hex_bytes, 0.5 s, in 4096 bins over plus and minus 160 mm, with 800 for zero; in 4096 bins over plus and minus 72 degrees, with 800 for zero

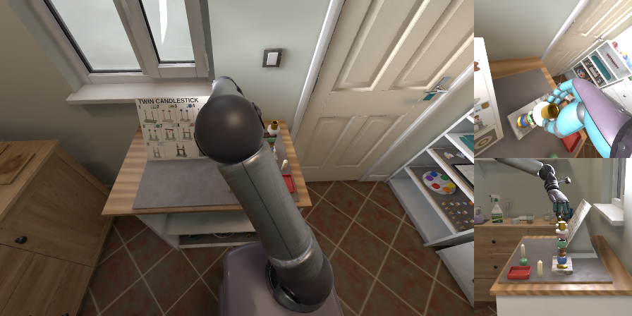R 44 524 598, -2 100 0, 83 1 56, 35, tips 15 22 124, 24 72 125, 7 72 126, -10 41 66, -21 39 59. Base. Head -4 52. Camera 753, 0 78 62, 100 0 0

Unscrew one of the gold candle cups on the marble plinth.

80880680A802809D4DE4B80B87C7E980179F7F07F378E7EB800800800800800800800800800800800
